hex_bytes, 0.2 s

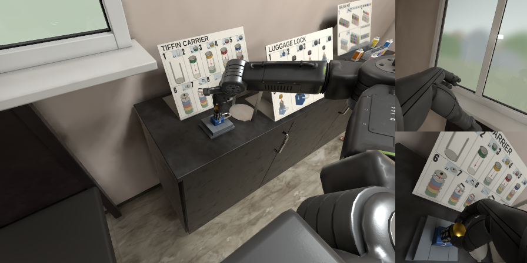R 77 421 528, 0 100 -2, -13 2 99, 22, tips 12 22 104, 21 55 105, 6 58 105, -8 33 50, -18 33 45. L -456 -3 -26, -9 46 88, 94 34 -8, 81, tips 13 10 103, 18 -89 104, 3 -89 105, -11 -90 102, -24 -88 86. Base. Head -32 46. Camera 524, 0 72 69, 100 0 0

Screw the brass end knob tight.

8387FB80C821824A8BE938008008008008008008008008008017FE7F07F580D7F3800800800800800800000800800800800800800800800800800800800800800800800800800800800
